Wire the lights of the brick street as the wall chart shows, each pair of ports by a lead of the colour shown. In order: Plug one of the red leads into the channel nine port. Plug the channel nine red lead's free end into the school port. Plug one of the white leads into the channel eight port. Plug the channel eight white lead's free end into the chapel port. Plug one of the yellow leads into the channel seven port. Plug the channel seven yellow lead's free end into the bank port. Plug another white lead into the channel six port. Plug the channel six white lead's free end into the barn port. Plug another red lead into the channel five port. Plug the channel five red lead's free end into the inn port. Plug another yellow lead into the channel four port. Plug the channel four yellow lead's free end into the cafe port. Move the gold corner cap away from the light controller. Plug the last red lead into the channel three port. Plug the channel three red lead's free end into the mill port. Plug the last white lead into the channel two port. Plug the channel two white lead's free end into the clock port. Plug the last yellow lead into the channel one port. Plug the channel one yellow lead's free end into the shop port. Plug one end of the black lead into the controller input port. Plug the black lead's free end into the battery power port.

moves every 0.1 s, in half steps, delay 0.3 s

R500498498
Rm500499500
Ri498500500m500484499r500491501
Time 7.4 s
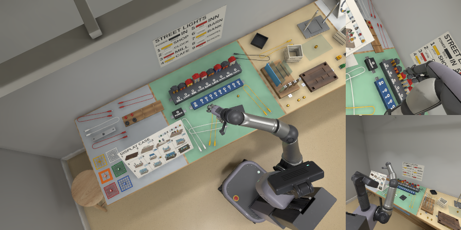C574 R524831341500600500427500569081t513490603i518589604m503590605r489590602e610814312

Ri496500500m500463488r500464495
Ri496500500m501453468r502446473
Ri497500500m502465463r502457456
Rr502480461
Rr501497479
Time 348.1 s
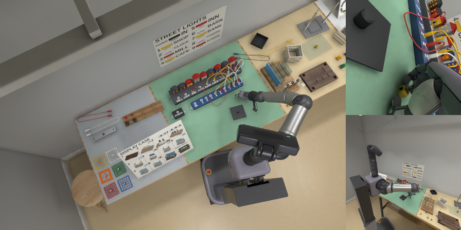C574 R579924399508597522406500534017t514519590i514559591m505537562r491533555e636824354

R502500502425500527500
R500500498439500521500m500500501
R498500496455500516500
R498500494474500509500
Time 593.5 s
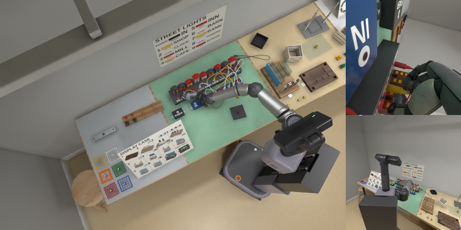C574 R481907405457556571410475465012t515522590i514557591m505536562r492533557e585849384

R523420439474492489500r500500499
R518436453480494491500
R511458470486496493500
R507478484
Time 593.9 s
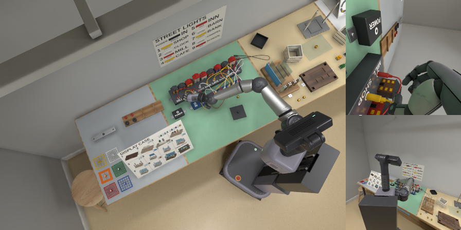C574 R484897396457566562410475465011t514523590i514556591m505537562r492533556e589837387

R502490492
hold
hold
hold
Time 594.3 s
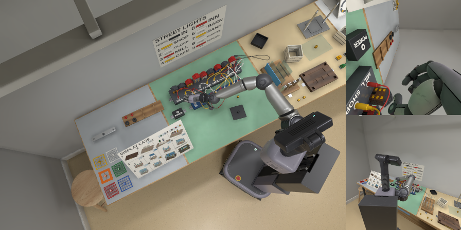C574 R486889390458573554410475464011t514523590i514556591m505537562r492533556e591827387

hold
B501499500
B505492500
B513480500
B520470500
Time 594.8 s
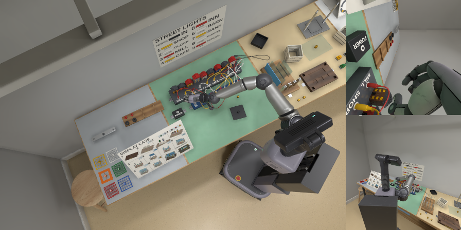C574 R486888389459574554410475464011t514523590i514556591m505537562r492533555e591826387

B521468500
B516476500
B507489500
hold
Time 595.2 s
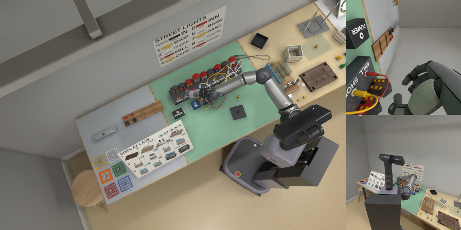C574 R487888400459573554410475464011t514523590i514556591m505537562r492533555e591826396

hold
hold
hold
hold
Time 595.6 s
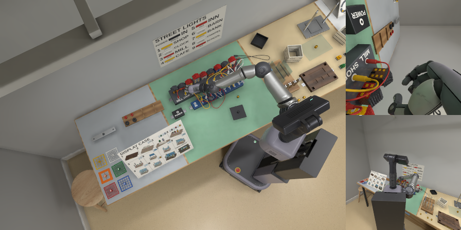C574 R487888405459573554410475464011t514523590i514556591m505537562r492533555e591826403

hold
hold
hold
hold
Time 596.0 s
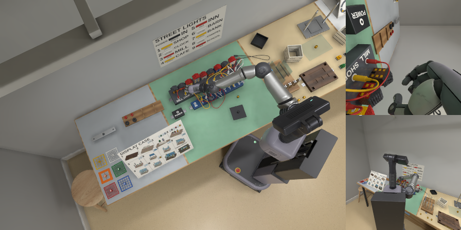C574 R487889406459574554410475464011t514523590i514556591m505537562r492533555e591826403

R508490502496502498500
R516478509490504496500
R533460522478508489500
R548446534467512484500
